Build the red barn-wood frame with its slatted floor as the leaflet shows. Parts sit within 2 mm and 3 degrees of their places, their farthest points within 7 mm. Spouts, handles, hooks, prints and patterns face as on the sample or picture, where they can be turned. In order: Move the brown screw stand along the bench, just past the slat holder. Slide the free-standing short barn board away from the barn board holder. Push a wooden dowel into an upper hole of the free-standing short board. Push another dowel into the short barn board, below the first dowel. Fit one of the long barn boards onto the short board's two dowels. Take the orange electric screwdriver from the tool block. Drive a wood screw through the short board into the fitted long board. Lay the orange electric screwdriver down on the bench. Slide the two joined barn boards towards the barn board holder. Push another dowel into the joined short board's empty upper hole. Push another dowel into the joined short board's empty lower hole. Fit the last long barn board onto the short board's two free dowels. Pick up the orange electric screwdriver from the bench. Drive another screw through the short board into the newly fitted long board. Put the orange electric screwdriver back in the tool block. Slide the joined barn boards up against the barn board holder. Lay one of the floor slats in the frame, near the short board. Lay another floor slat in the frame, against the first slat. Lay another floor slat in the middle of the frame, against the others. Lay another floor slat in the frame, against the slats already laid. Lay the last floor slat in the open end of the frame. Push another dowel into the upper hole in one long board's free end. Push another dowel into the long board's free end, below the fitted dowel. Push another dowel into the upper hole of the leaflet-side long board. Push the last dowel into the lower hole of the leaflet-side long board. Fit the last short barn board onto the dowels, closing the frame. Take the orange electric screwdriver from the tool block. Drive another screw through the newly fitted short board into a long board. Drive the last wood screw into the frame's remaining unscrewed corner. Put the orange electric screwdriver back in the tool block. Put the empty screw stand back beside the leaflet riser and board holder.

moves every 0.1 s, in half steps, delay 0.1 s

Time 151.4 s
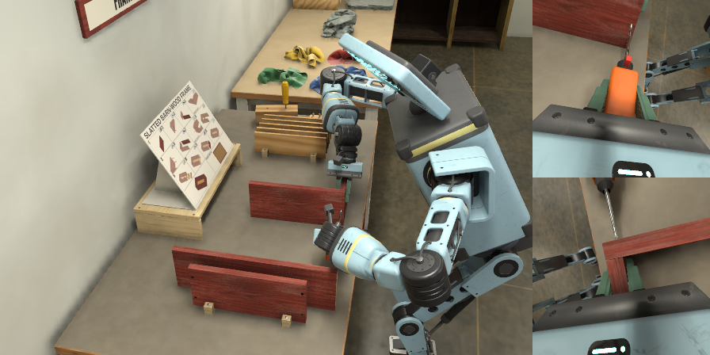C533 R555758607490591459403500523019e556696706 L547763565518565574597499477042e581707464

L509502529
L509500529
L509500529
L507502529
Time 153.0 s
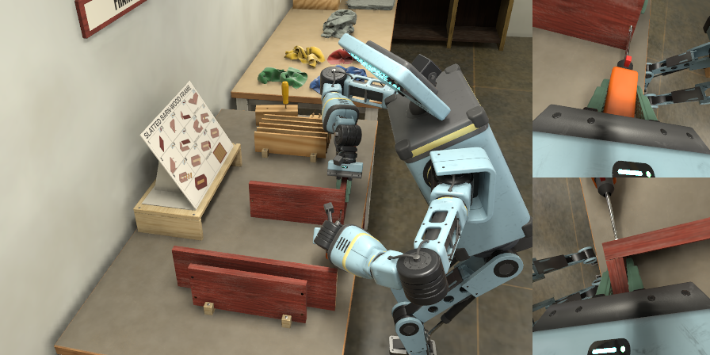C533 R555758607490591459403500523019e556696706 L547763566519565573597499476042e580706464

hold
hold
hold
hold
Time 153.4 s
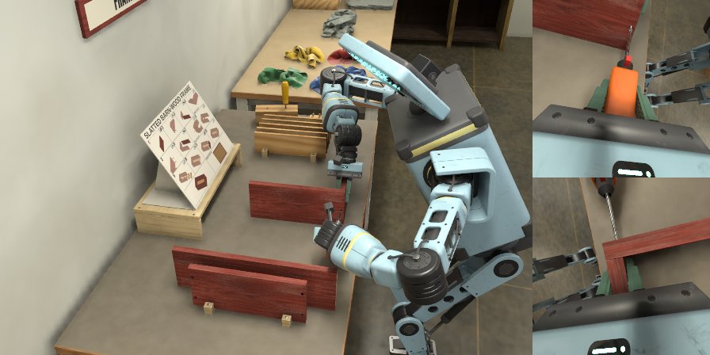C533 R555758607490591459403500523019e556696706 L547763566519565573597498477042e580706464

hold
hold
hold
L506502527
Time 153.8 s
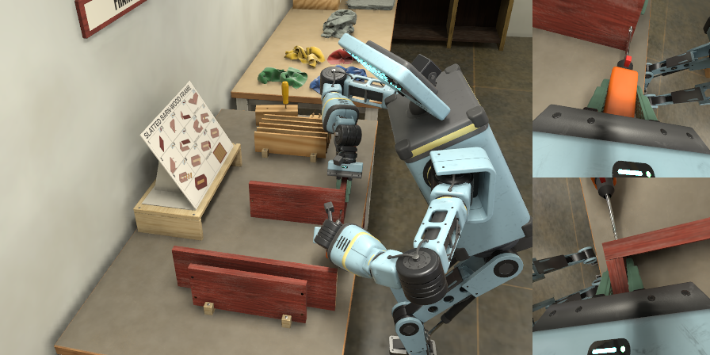C533 R555758607490591459403500523019e556696706 L548763567519565573597498477042e580706465

L507502529
L509500531
L509500533
hold
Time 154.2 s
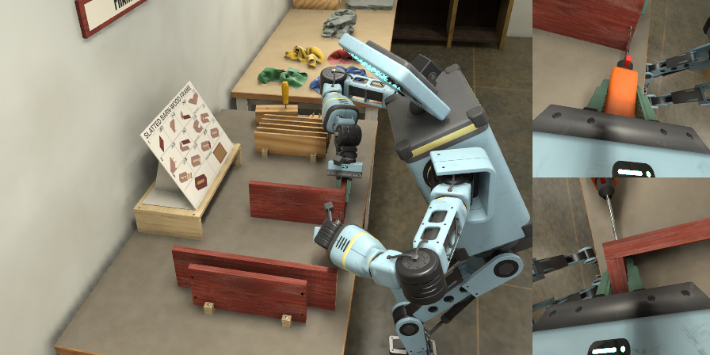C533 R555758607490591459403500523019e556696706 L548763567519565573597498477042e579707465

L509502533
hold
hold
hold
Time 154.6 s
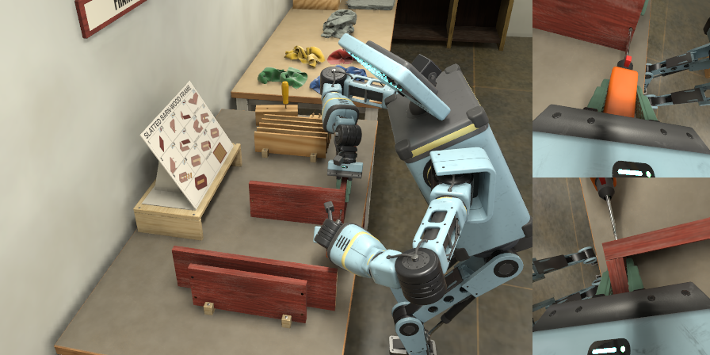C533 R555758607490591459403500523019e556696706 L548763567519565573597498477042e579707465

hold
L507502531
hold
hold
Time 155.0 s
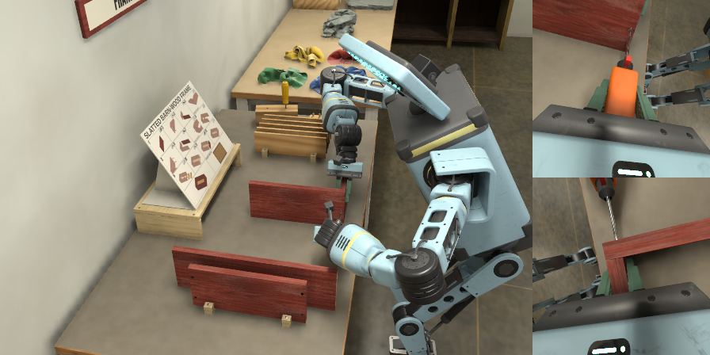C533 R555758607490591459403500523019e556696706 L548763568519565573597498477042e579707465

L509500531
hold
hold
hold
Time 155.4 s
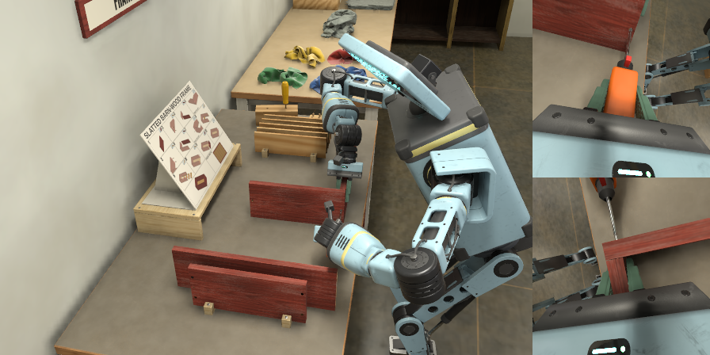C533 R555758607490591459403500523019e556696706 L548763568519566573597498477042e579707465

hold
L507502529
hold
hold
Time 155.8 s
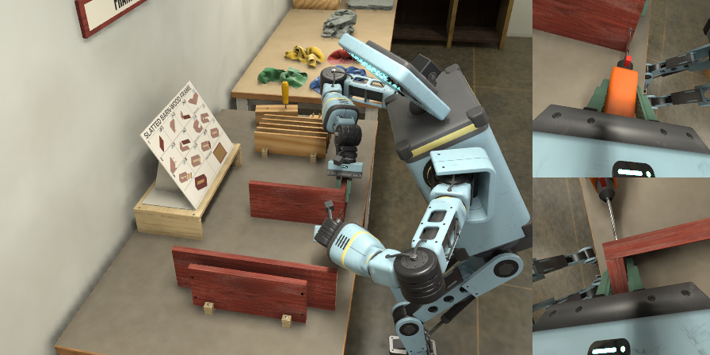C533 R555758607490591459403500523019e556696706 L548763568519565573597498477042e578707465

hold
hold
hold
L508500527
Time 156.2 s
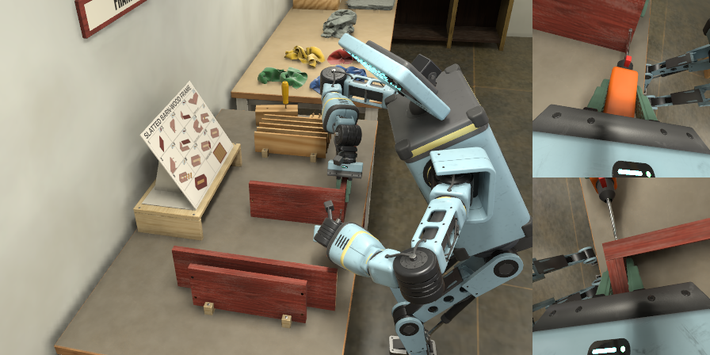C533 R555758607490591459403500523019e556696706 L548763568519565573597498477042e578707465

hold
L506502527
L506502527
hold
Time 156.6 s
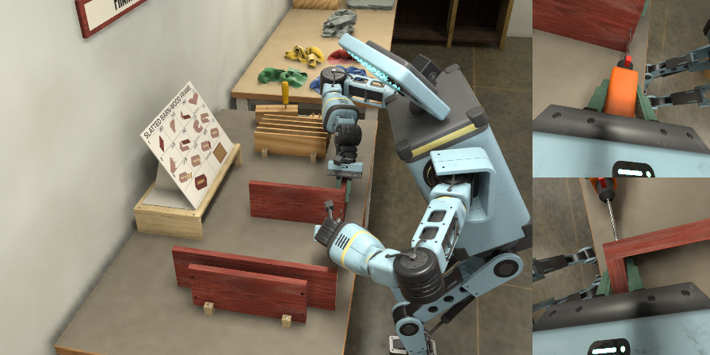C533 R555758607490591459403500523019e556696706 L548763568519565573597498477042e578707465

hold
hold
L507500529
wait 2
L509502529
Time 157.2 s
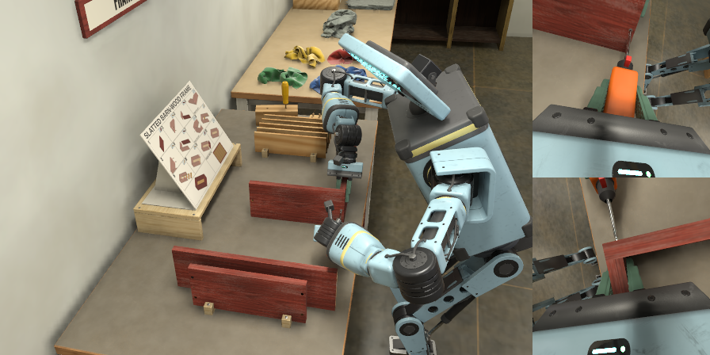C533 R555758607490591459403500523019e556696706 L548763568519565573597498477042e578707465

hold
hold
L507502531
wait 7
L509500533
hold
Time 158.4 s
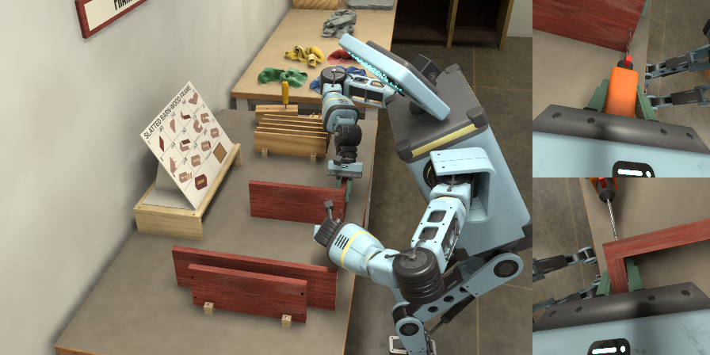C533 R555758607490591459403500523019e556696706 L548763569519565573597498476042e578707465

hold
L509502533
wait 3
R497500480 L507502531
R497500482 L506502527
R498500486 L505502517
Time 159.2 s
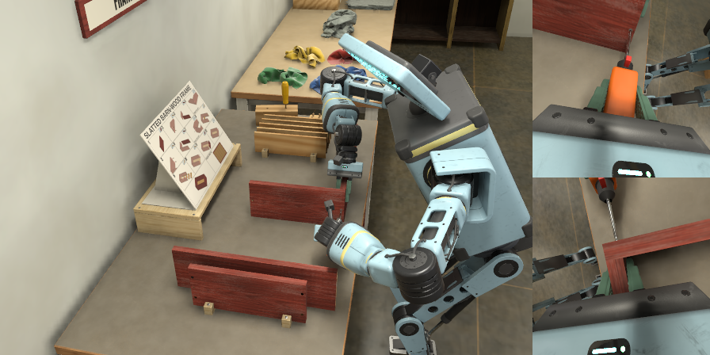C533 R555758608490591460403500523019e556696706 L548763569519565573597498477042e578707465

R498500490 L503502508
R499500492 L499500496
R499500494 L497500484
R499500496 L494496475
